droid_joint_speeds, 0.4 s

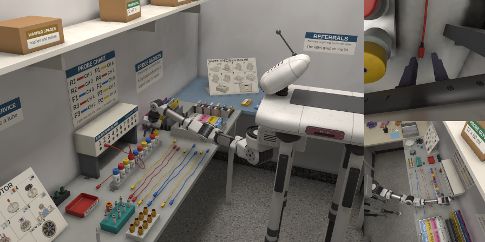R joints 33 78 -40 35 43 -87 58, 967 -268 895, 32 -1 -95, 88 37 29, 29. Torso joints 600. Base. Camera 18 1495 1934, 34 -84 -43, -93 -38 0

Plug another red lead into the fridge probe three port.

[-0.10, 0.03, -0.02, -0.30, 0.02, 0.11, -0.38, 0.74, 0.000, 0.000, 0.000, 0.000]
